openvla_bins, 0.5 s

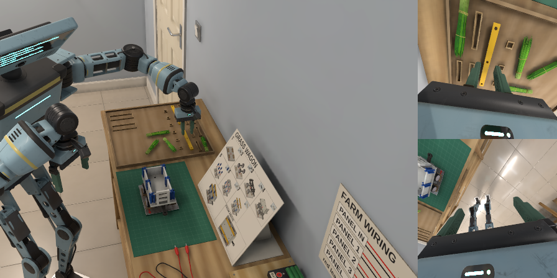R -412 113 1321, -4 81 59, -42 52 -74, 110. L -99 -35 2007, -5 81 59, -95 14 -27, 30. Base. Camera 1220, 5 -81 -59

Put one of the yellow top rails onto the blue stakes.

128 128 128 128 128 128 255 127 149 142 128 128 128 69 128 128 128
